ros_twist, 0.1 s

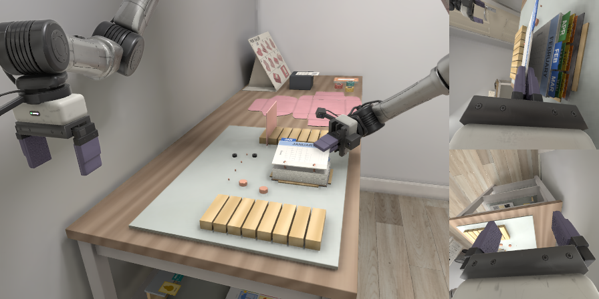R 580 -222 1005, 0 0 -100, 0 -100 0, 94. L 88 135 853, 75 -63 -22, -28 0 -96, 3. Base. Camera 949 199 1224, -85 -34 -40, -34 94 -6

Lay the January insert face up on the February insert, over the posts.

right_twist: {linear: {x: 0.000, y: 0.000, z: 0.000}, angular: {x: 0.00, y: 0.00, z: 0.00}}
right_gripper: {position: 0.094}
left_twist: {linear: {x: -0.002, y: 0.003, z: -0.019}, angular: {x: 0.00, y: 0.00, z: 0.00}}
left_gripper: {position: 0.000}
cmd_vel: {linear: {x: 0.000, y: 0.000}, angular: {z: 0.00}}
